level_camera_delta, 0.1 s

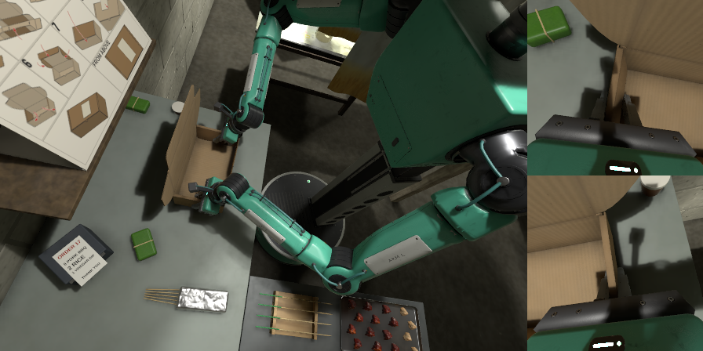R 7 849 543, -48 87 6, 14 0 99, 9. L -39 840 276, -50 87 7, 13 0 99, 28. Base. Camera 876, 20 88 42, 97 -23 0

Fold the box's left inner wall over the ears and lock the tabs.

R500505501500499502491 L499500496500500500472 B500500500
